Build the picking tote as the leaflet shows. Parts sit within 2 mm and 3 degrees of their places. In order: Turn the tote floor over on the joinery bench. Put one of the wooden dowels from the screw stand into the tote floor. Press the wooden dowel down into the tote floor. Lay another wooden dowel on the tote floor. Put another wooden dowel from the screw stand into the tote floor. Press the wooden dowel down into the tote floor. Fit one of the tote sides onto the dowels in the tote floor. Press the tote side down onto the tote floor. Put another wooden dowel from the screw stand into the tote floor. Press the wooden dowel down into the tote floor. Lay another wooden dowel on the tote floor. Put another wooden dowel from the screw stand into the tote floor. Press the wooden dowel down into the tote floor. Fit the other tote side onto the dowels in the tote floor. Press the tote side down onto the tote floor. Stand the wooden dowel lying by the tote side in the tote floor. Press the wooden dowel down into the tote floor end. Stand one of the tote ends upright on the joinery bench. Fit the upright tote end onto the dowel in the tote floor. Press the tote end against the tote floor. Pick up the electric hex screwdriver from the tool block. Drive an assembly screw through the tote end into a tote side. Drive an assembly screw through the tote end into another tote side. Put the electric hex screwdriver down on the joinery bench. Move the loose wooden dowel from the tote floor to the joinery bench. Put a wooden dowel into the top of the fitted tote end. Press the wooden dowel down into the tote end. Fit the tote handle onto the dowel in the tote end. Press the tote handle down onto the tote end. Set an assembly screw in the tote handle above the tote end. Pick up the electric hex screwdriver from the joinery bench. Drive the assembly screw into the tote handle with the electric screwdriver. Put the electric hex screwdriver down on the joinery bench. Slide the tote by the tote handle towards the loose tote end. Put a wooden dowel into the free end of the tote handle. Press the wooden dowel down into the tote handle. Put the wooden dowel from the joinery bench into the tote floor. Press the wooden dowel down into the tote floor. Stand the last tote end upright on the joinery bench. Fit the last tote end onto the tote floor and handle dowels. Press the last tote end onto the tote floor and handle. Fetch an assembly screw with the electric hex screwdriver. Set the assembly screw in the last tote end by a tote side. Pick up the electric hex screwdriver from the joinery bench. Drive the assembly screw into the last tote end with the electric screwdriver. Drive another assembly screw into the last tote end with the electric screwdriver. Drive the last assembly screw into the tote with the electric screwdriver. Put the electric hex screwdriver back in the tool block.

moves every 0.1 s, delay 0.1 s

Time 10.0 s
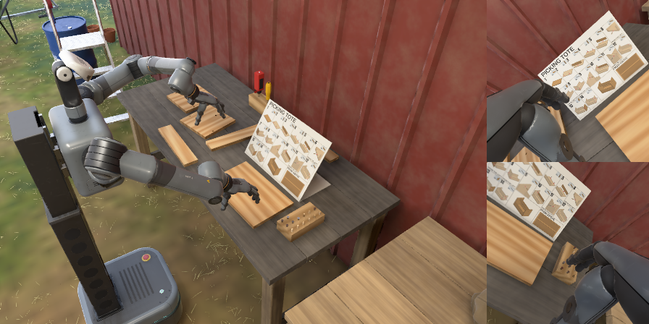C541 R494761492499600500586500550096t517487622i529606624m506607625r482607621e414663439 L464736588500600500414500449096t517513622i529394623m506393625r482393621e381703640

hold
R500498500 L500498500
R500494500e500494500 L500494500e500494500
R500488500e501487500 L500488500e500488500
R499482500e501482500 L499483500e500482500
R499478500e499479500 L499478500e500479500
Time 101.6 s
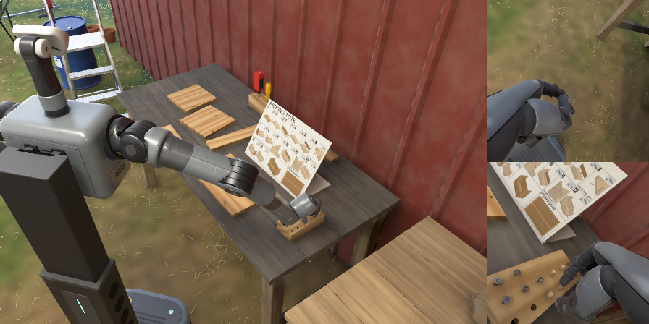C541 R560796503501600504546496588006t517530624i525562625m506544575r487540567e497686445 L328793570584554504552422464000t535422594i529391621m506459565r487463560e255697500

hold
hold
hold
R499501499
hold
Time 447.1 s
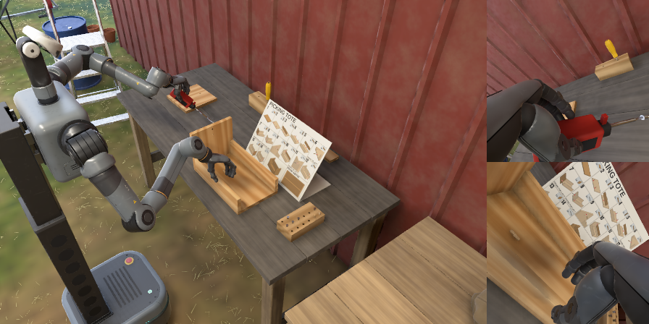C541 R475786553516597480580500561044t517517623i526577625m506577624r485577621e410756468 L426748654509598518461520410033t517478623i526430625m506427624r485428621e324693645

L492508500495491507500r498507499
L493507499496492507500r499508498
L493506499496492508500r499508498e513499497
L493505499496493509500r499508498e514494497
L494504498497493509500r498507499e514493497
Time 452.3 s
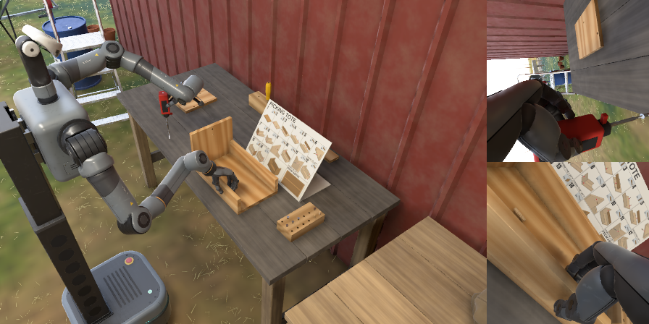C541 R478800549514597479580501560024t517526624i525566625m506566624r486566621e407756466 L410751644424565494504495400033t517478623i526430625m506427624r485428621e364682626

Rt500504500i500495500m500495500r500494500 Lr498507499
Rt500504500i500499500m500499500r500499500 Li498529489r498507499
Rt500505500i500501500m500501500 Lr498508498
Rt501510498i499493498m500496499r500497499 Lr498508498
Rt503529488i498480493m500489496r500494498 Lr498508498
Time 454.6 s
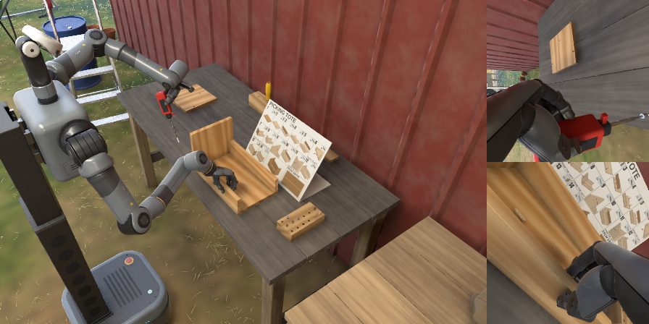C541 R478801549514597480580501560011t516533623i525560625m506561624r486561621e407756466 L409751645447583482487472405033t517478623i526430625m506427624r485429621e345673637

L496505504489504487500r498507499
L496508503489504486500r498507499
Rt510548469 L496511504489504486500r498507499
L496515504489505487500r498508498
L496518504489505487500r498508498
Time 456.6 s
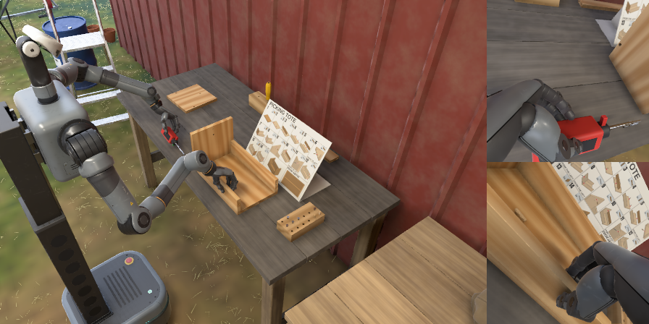C541 R478801549514597480580501560011t517533623i525560625m506561624r486560621e407756466 L405798651510568427424458450032t517478623i525431624m506427625r485429621e312707643

Lr498507499
Rt504528488i499483493m500491496r500496499 Lr498508498
Rt500501500i500499500m500499500r500499500 Lt507450474r498508498
R499499500t500499500i500501500m500501500r500501500 Lr498507498
Rt500499500i500502500m500502500r500502500 Lr498507499
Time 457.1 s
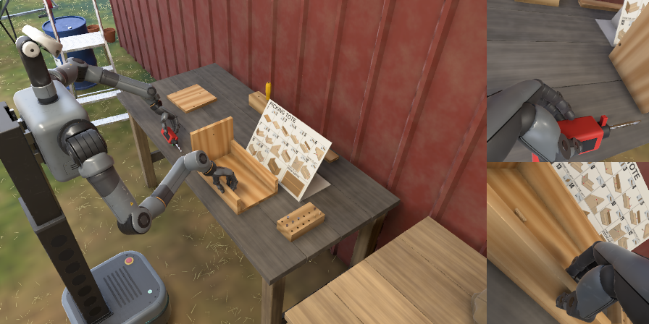C541 R478800549514597480580501560013t517532623i525561625m506561625r486561621e407756466 L405798651510567427424458450032t517478623i525432624m506427625r485428621e312707643

Rt500499499m500502499r500502500 Lr498507499
Rt500499500i500502500m500502500r500503500 Lr498507499
Rt500492500i501508500m500508500r499508500 Lr498507499
Rt500488500i501513499m500513500r499512500 Lr498507499
Ri501511500r499511500 Lr498507499
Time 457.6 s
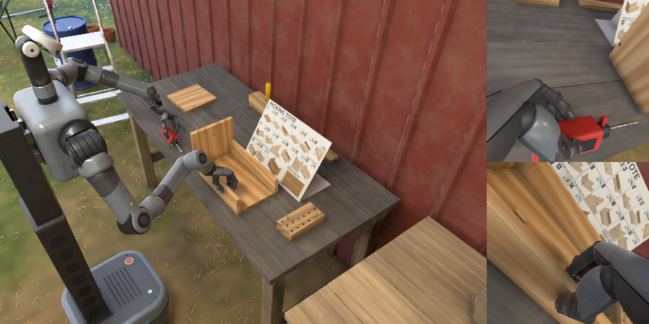C541 R478800549514597479580501560022t517528623i525565625m506566625r486566621e407756466 L405798651510567427424458450032t517478623i525431624m506427625r485428621e312707643

Rt500494500m500506500 Lr498507499
Lr498507499
Lr498507499
R499493501 Lr498507498
R497482503 Lr498507498
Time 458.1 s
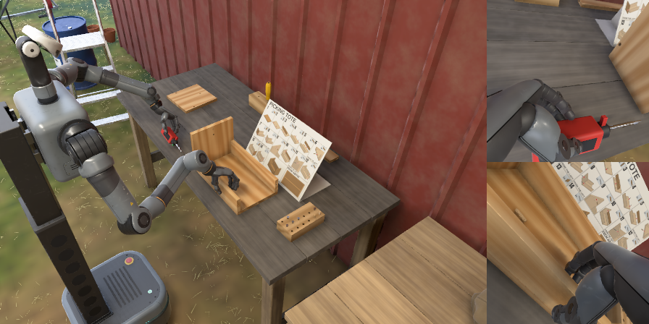C541 R478800549514597479580501560043t517517623i526576625m506576625r485576621e407756466 L405798651510567427424458450032t517478623i525431624m506427625r485428621e312707643

R496473505 Lr498507499
R496471506 Lr498506499
R497477505 Lr498507499
R498489502 Lr498507499
Lr498507499
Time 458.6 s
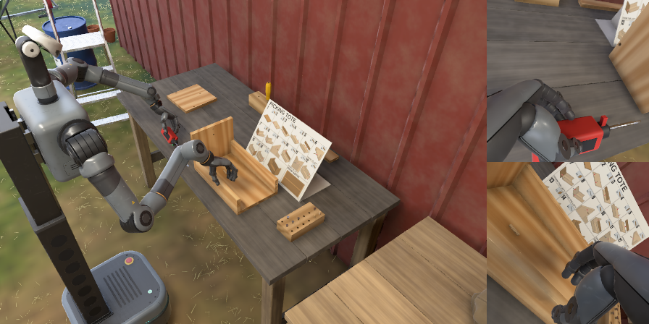C541 R476788552515597480580501560043t517517623i526576625m506576625r485577621e409756468 L405798651510567427424458450032t517478623i525431624m506427625r485428621e312707643

Lr498507499
Lr498507499
Lr498507499
R500498498501499500500 L500496500r498507499
R501488492504493500500 L505481497503502499500r498507499
R502476485506487501500 L511465494505505498500r498507499e498476505
R503470481507484501500 L513457492506506497500r498507499
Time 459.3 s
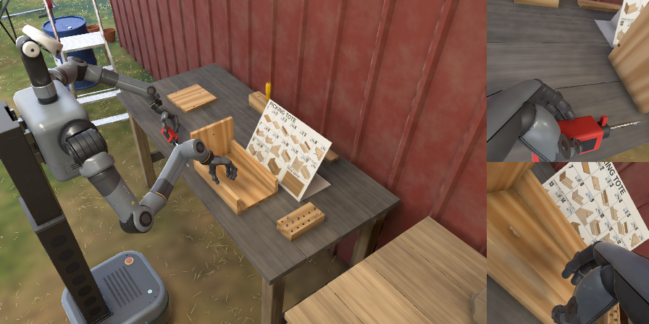C541 R477784550515598484576499565043t517517623i526576625m506576625r485577621e409754462 L407793650510569429423460451032t517478623i525431624m506427625r485428621e311702644

R503470480508484501500 L513457492506505498500r498507499
R503470482508484501500 L513457493506505498500r498507498
R503470483508484501500 L513457493506506498500r498508498
R503470483508484502500 L513458493506506498500r498507499
R503470482508484502500 L513457493506505498500r498507499e501480501
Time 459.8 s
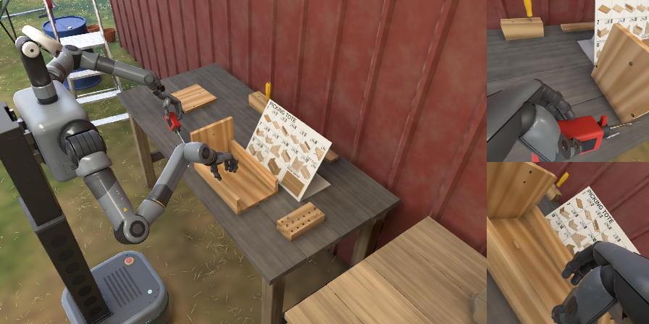C541 R478770541516599502555490583043t517517623i526576625m506576625r485577621e410747448 L413773647506577436417468454032t517478623i525432624m506427625r485428621e310692645

R503471482508484502500 L513457492506505498500r498507499e502480500
R503471482508484502500 L513458492505505497500r498507499e503484500
R503471482507484501500 L512460493505505498500r498507499e502485499
R504471483507484501500 L512461494506505498500t508450474r498507499
R503471483508484502500 L512466494506505498500r498507499
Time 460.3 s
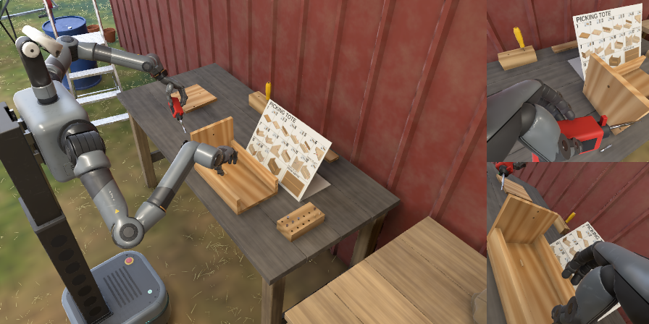C541 R480753532510597520528478593043t517517623i526576625m506576625r485577621e412737437 L420750643503583445412476460032t517478623i525431624m506427625r485428621e310683645

R503472484507484502500 L512470493505505498500r498507499
R502483490504490502500 L513472492505506498500r498507499
R500495497502497501500 L514475492506506498500t506450474r498507499
L516477492507506497500r498507499
R499500500 L516479491508507497500r498507498
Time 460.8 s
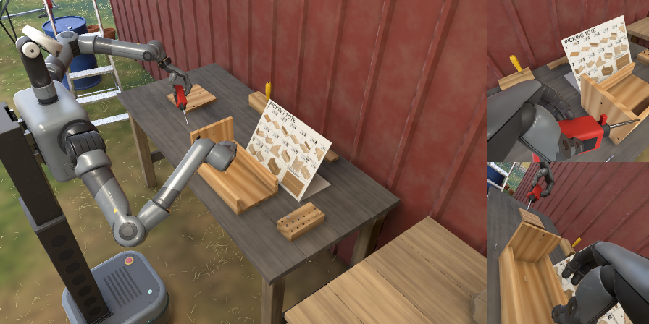C541 R481742526503595531508469595043t517517623i526576625m506576625r485577621e415734437 L427735640501589454407484467032t518477623i526431624m506427625r485429621e314678645

L517480490508508497500r498507498
L519483488509508496500r498507498
L520485487510508496500r498506499e517492497
L521486487510509496500r498506499
L522489487510509496500r498506499
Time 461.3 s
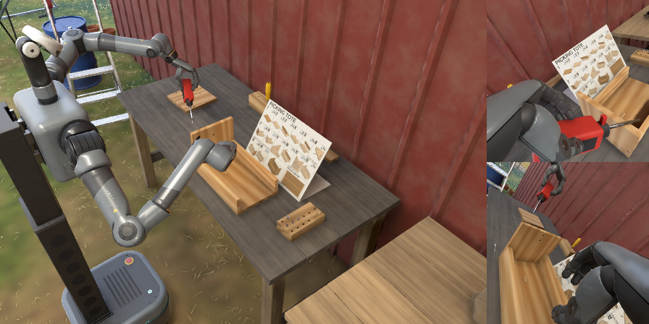C541 R481742526503595531509469595043t517517623i526576625m506576625r485577621e415734437 L437725635501595470402494479032t518477623i526431624m506427625r485429621e322675644

L523491486511510496500r498507499
L524493486512510496500r498507499
L525495485513511495500r498507499
L526496483513512495500r498507499
L527497483514512495500r498507499
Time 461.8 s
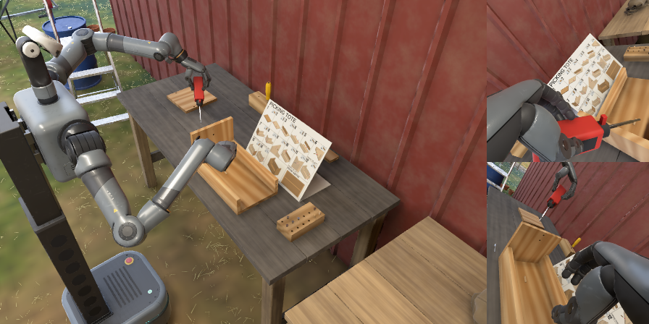C541 R481742526503595531509469595043t517517623i526576625m506576625r485577621e415734437 L451722628504599491400504498032t518477623i526431624m506427625r485429621e334675641

L527499483514512495500r498507498e525498490
L527500484513512495500r498507498e524498489
L526500484513511495500t505450474r498507498
L524501485512510495500r498507499
L523500485512510495500r498506499
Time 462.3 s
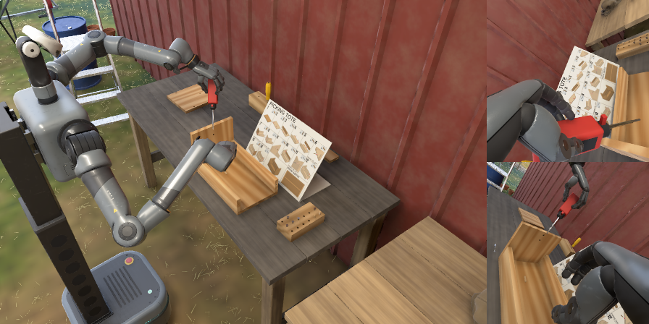C541 R481743526503595531509469595043t517517623i526576625m506576625r485577621e415734437 L466722620513598514403510522032t518478623i526431624m506427625r485429621e348675636

L522501486512510495500r498507499
L521502487511510496500r498507499
L520503488510509496500r498507498
L519503488510509496500r498507498
L518502489510508496500r498507498
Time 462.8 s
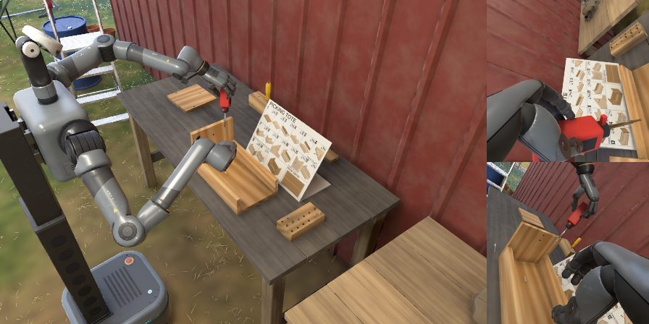C541 R481742526503595531509469595043t517517623i526576625m506576625r485577621e415734437 L479723613525592531410510542032t518477623i526431624m506427625r485429621e358677629

L517503489509508496500r498507499e514501488
L516504489508508497500r498507499e512501488
L516504490508507497500r498507499e512504488
L517506490509507496500r498507499e513505487
L518507489510509496500r498507498
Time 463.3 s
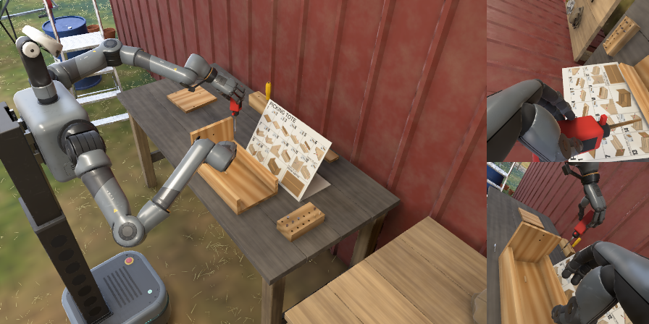C541 R481742526503595531509469595043t517517623i526576625m506576625r485577621e415734437 L489725608536584542418507556032t518477623i526431624m506427625r485429621e366678623

L519507488511510496500r498507498
L521507487511510496500r498507498
L519507488510508496500r498507499
L511504492506505497500r498506499
L503500498r498507499
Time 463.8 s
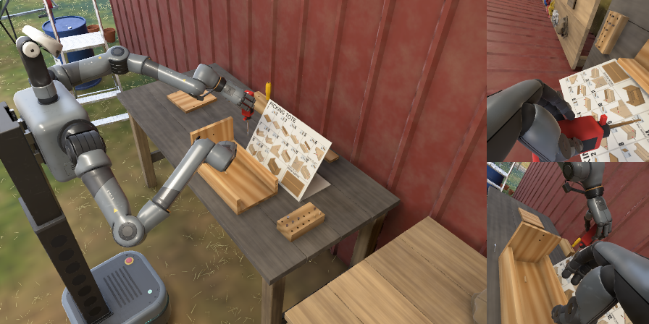C541 R481743526503595531509469595043t517517623i526576625m506576625r485577621e415734437 L501730602549572550429500570032t518477623i526431624m506427625r485429621e375682613

L499498501m500522490r498507499
Lr498507499
L499498499501500500500r498507498
Lr498507498
Lr498507498 B501500497
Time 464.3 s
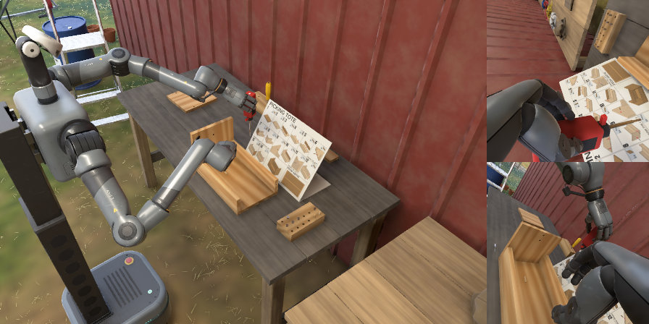C541 R481742527503595531509469595043t517517623i526576625m506576625r485577621e415734437 L502730602550570550430499571032t518477623i526431624m506427625r485429621e375683612

L499499500r498507499 B503500487
Lr498506499 B506500471
R500500499 L501499499r498507499 B510500456
R501501497 L502499496r498507499 B513499444
R502501497 Lr498507499 B514499435
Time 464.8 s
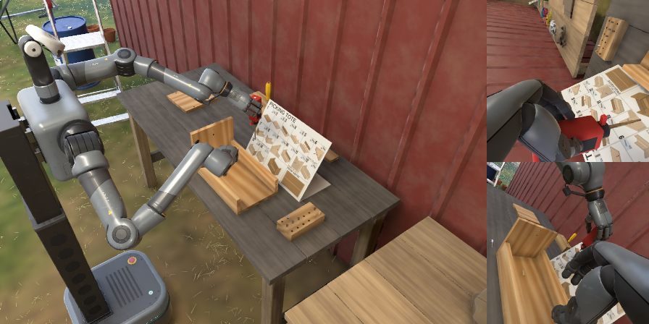C541 R483742517506595531516469594043t517517623i526576625m506576625r485577621e411734433 L509730591554570547435499576032t518477623i526431624m506427625r485429621e384683610

R501500498 Lr498507498 B515499430
L499498499r498507498 B517499428
Lt505450474r498507498 B517499427
R499500500 L499499500r498507499 B516499430
Lr498507499 B514499437
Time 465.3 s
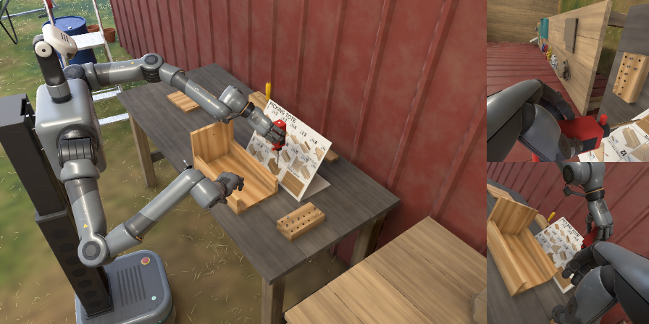C541 R486742481513595528539469586043t517517623i526576625m506576625r485577621e393734419 L530730545564570531457499590032t518477623i525431624m506427625r485429621e414683597

Lr498507499 B512499446
R498498501 Lr498507498 B510499457
R498498502 L498497503r498507498 B507500471
Lr498507498 B504500486
R500499503 L499498504r498507499
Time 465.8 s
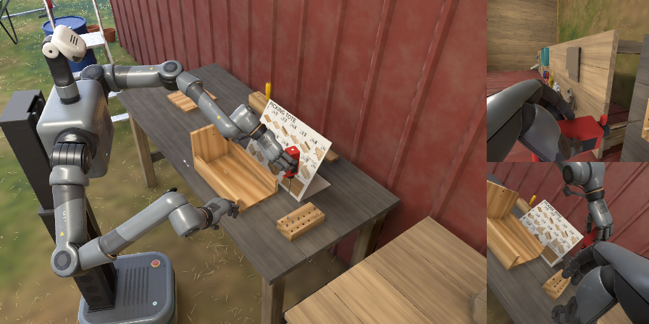C541 R481743455518595526555468577043t517517623i526576625m506576625r485577621e379734412 L537730510569570519475499597032t517477623i525431624m506427625r485428621e433683583

R500499503 Lr498507499
Lr498507499
Lr498507499
Lr498507499
L500499500r498507498
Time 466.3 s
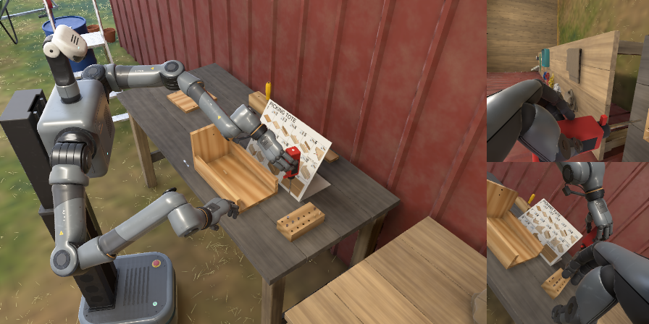C541 R482742456519595525556469577043t517517623i526576625m506576625r485577621e379734412 L538730510569570518476499597032t517477623i525431624m506427625r485428621e434683583

Lr498508498
Lr498507498
Lr498507499
Lr498507499
L499510500r498507499
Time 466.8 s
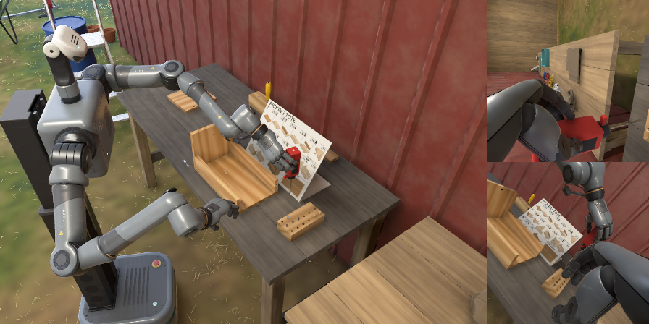C541 R482743456518595525556469577043t517517623i526576625m506576625r485577621e379734412 L538730510569570518476499597032t517477623i525431624m506427625r485428621e434683583

L499528501r498507498
L499540502r498508498
L499542502r498507498
L499542502r498507499
L499541502r498507499
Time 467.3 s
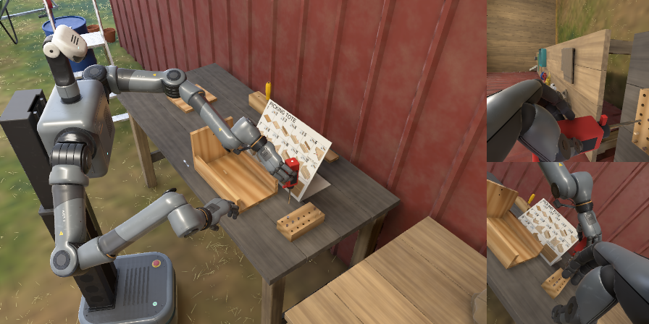C541 R482743455518595525556469577043t517517623i526576625m506576625r485577621e379734412 L538746510569570518476499597032t517477623i525431624m506427625r485428621e433692582

L498529501r498507499
L498512500r498507498
Lr498507498
Lr498507498
Lr498507499
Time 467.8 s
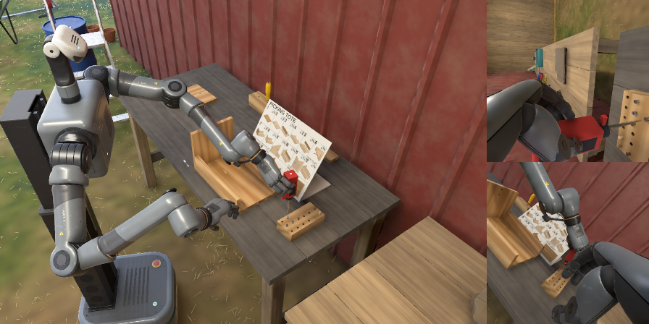C541 R482743455518595525556469577043t517517623i526576625m506576625r485577621e379734412 L537759511569570518476499597032t517477623i525431624m506427625r485428621e432701580

Lr498507499
Lr498507499
L500498501r498507499
Lr498507499
Lr498507498
Lr498508498
Lr498507498
L500499500r498507499
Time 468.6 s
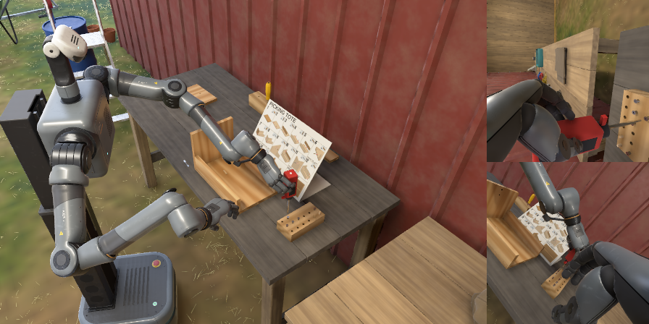C541 R482743455518595525556469577043t517517623i526576625m506576625r485577621e379734412 L537758511569570518476499597032t517477623i525431624m506427625r485428621e432701580

L500502500r498507499
L501506500r498507499
L501508500r498507498
L501507499r498507498
Lr498507498
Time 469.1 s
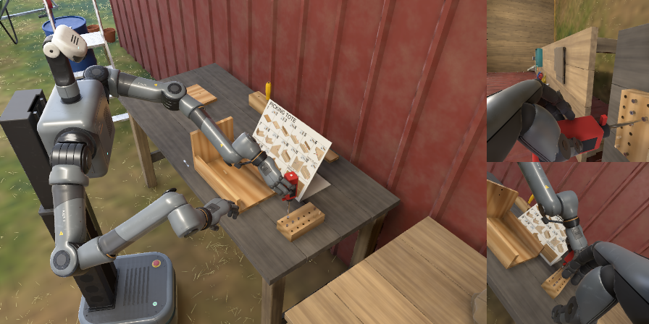C541 R482743455518595525556469577043t517517623i526576625m506576625r485577621e379734412 L538761511569570518476499597032t517477623i525431624m506427625r485428621e432702578

Lr498507499
Lr498507499
Lr498507499
Lr498507499
Lr498507499
Lr498507498
L499500500r498508498
L499501500r498507498
L499501499r498507499
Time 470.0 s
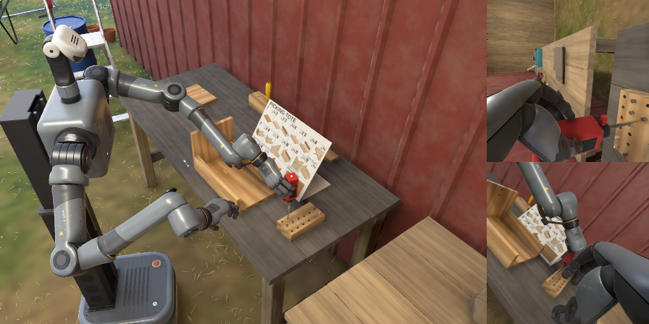C541 R482743455518595525556469577043t517517623i526576625m506576625r485577621e379734412 L538762511569570518476499597032t517477623i525431624m506427625r485428621e432703577

L499501499r498507499
L499502500r498507499
L500502500r498507498
Lr498508498
Lr498507498
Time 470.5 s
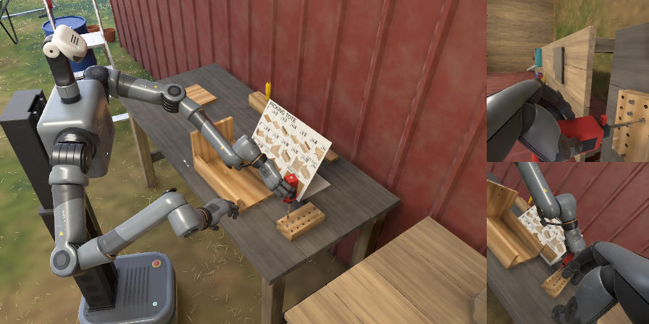C541 R482743455519595525556469577043t517517623i526576625m506576625r485577621e379734412 L538764511569570518475499597032t517477623i525431624m506427625r485428621e432704576

Lr498507499
Lr498507499
Lr498507499
Lr498507498
L499500500r498508498
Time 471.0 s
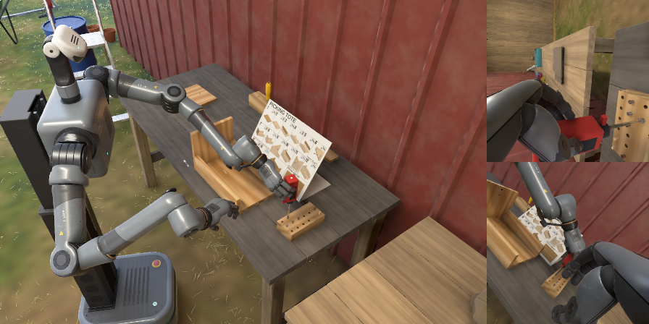C541 R482743455518595525556469577043t517517623i526576625m506576625r485577621e379734412 L538764511569570518476499597032t517477623i525431624m506427625r485428621e431704576

L499502500r498507498
Lr498507499
L500499501r498507499
L500494501r498507499
L500488500r498507499
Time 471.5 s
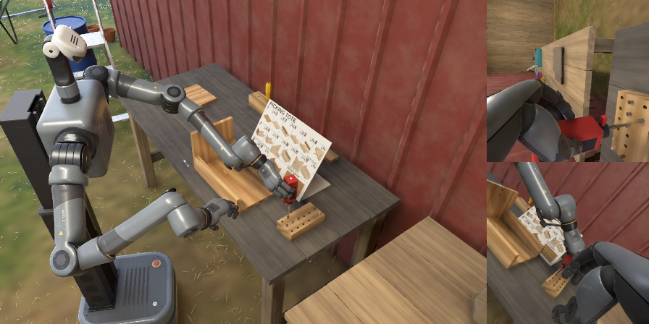C541 R482742455519595525556469577043t517517623i526576625m506576625r485577621e379734412 L538764511569570518476499597032t517477623i525431624m506427625r485428621e431705576

L500483500r498507498
L499482500r498508498
L499481500r498507498e503485505
L499479500r498507499
L499478500r498507499
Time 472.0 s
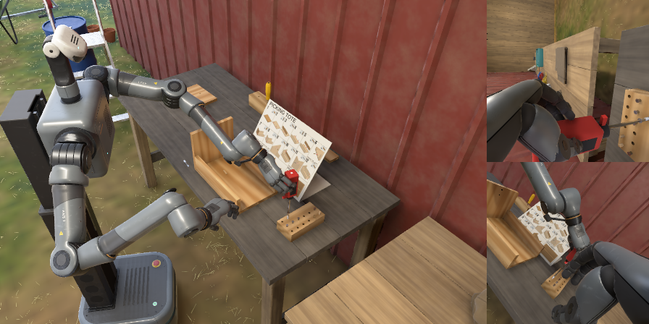C541 R482743455519595525556469577043t517517623i526576625m506576625r485577621e379734412 L538757511569570518476499597032t517477623i525431624m506427625r485428621e433699579

L500479500r498507499
L499486500r498507498
Lr498508498
Lr498507498
L500499500m500522489r498507499
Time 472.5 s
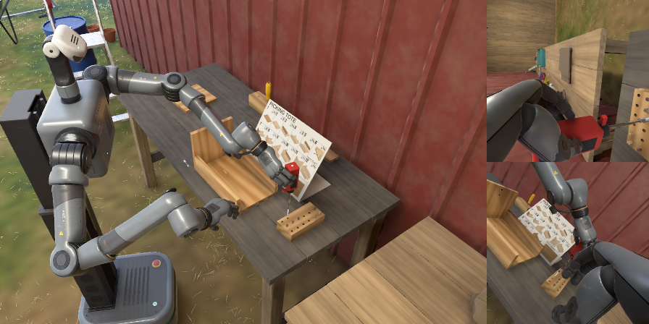C541 R482743455519595525556469577043t517517623i526576625m506576625r485577621e379734412 L538749511569570518476499597032t517477623i525431624m506427625r485428621e433694581

L498496500r498507499
L492484500r498507499
L487472501r498507498
L484466502r498507498
L484466502r498507499
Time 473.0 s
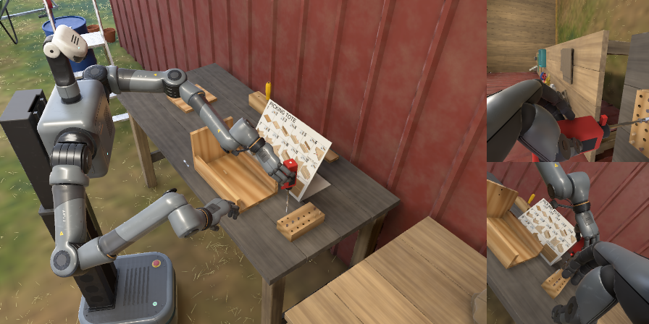C541 R482743455518595525556469577043t517517623i526576625m506576625r485577621e379734412 L535741511569570518476499597032t517477623i525431624m506427624r485428621e433689588

L484466501r498507499
L486470501r498507499e498479512
L492482500r498507498
L497494500r498507498
Lr498507499
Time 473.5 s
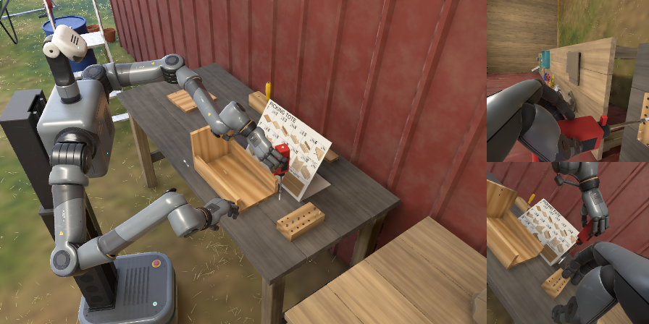C541 R482743455519595525556469577043t517517623i526576625m506576625r485577621e379734412 L528728512569570518476499597032t517477623i526431624m506427624r485428621e432681593

Lr498507499
Lr498507499
L499498500r498507499
Lr498507499 B499500504
Lr498507498 B497500515
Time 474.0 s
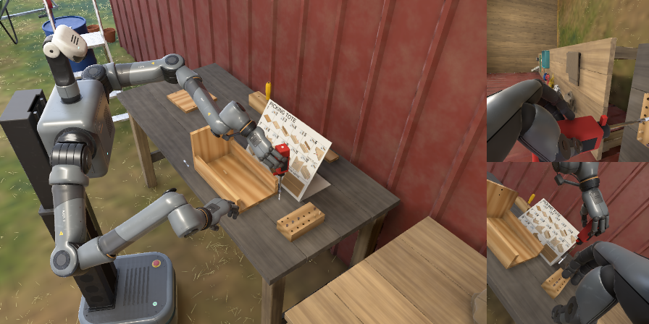C541 R482743455518595525556469577043t517517623i526576625m506576625r485577621e379734412 L528728512569570518476499597032t517477623i526431624m506427624r485428621e432681593

Lr498508498 B493500530
R499499502 L499498503r498507498 B490500545
Lr498507499 B488499557
R498498503 L497498504t506450474r498507499 B486499565
R499499502 Lr498507499 B484499571
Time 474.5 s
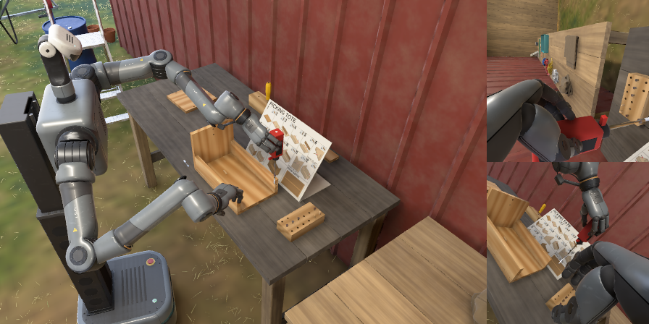C541 R486743479514595528541469585043t517517623i526576625m506576625r485577621e392734418 L522728543565570530459499591032t517477623i526431624m506427624r485428621e413681606

Lr498507499 B484499573
R499499500 Lr498507498 B484499573
L499498499r498507498 B484499570
Lr498507498 B485499564
R499500499 Lr498507499 B488499554
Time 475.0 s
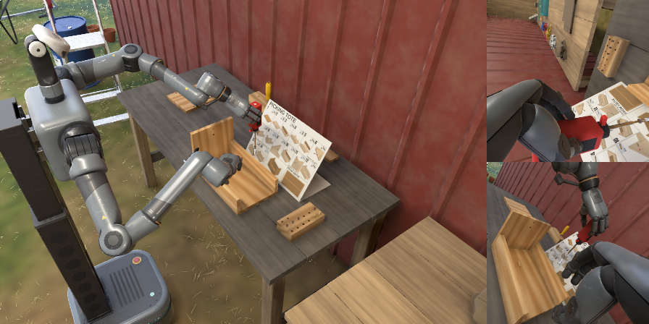C541 R485742512507595531520469593043t517517623i526576625m506576625r485577621e407734429 L505728582556570544438499579032t517477623i525431624m506427624r485428621e387681617

Lr498507499 B491499542
L501499498r498507499 B494499528
R501500498 L502500497r498507499 B496500513
R501500497 L502499496r498507499
Lr498507498
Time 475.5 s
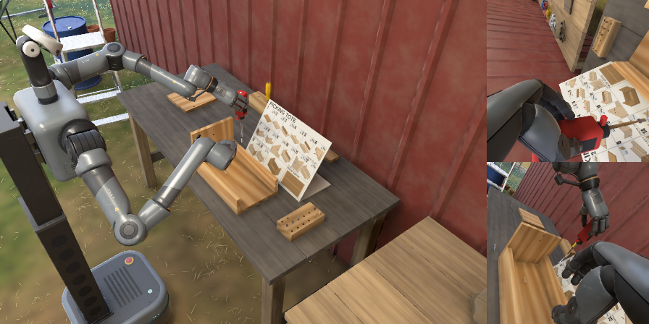C541 R481742528503595531508469595043t517517623i526576625m506576625r485577621e416734438 L493728600550570551430499571032t517477623i525431624m506427624r485428621e369681621

Lr498508498
L499499501t507450474r498507498
Lr498507499
Lr498507499
Lr498507499
